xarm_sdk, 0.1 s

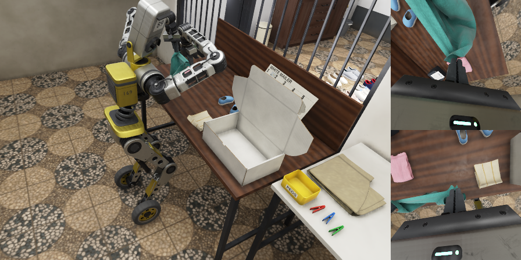R 348 5 1085, 26 2 -96, -1 -100 -3, 2. L 349 186 1084, 25 -3 -97, -66 72 -20, 2. Base. Camera -437 -1236 1824, 44 63 -64, 86 -51 8
right.set_servo_cartesian([347.6, 5.3, 1085.4, -178.5, -15.2, -1.0])
right.set_gripper_position(13)
left.set_servo_cartesian([348.7, 185.9, 1084.2, -168.5, 9.3, -135.5])
left.set_gripper_position(15)
base.move(0.0, 0.0, 0.0)

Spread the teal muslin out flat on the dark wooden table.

right.set_servo_cartesian([343.2, 0.9, 1088.5, -180.2, -15.0, -1.1])
right.set_gripper_position(0)
left.set_servo_cartesian([348.2, 190.9, 1088.2, -169.5, 10.5, -135.4])
left.set_gripper_position(0)
base.move(-0.1, 0.0, 0.0)
